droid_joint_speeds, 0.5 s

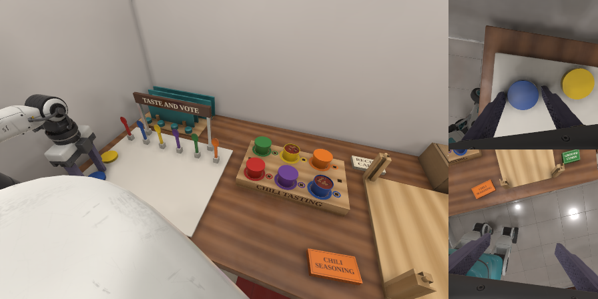R joints 156 55 -113 114 -44 106 -122, 299 -250 386, 0 0 -100, 0 -100 0, 128. L joints 105 126 -111 97 -100 82 -77, 147 654 23, 0 0 -100, 77 63 0, 72. Torso joints 371. Base. Head 43 42. Camera 131 56 526, 54 50 -67, 68 -74 0

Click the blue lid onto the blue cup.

[0.00, 0.00, 0.00, 0.00, 0.00, 0.00, 0.00, 0.00, -0.03, 0.00, 0.07, 0.02, 0.02, 0.05, 0.00, 0.62, 0.000, 0.000, 0.000, 0.000, 0.00, 0.00]
